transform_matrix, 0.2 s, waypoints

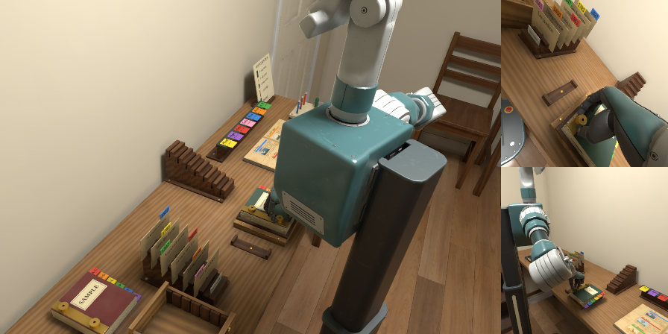R 248 -129 78, 0 0 -100, 75 66 0, 17, tips 14 29 124, 24 60 125, 7 63 125, -10 43 56, -22 42 51. Base. Camera -295 642 955, 53 -60 -60, -70 -71 9
matrix: -0.663 0.748 0.001 0.248 0.748 0.663 -0.002 -0.129 -0.002 0.000 -1.000 0.078; gripper: 0.017; thumb: 0.014 0.029 0.124; index: 0.024 0.060 0.125; middle: 0.007 0.063 0.125; ring: -0.010 0.043 0.056; little: -0.022 0.042 0.051
base: 0.000 0.000 0.000

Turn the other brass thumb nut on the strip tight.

matrix: -0.741 0.672 0.001 0.248 0.672 0.741 -0.001 -0.129 -0.001 0.000 -1.000 0.078; gripper: 0.023; thumb: 0.015 0.026 0.124; index: 0.024 0.065 0.125; middle: 0.007 0.066 0.125; ring: -0.010 0.042 0.056; little: -0.021 0.041 0.051
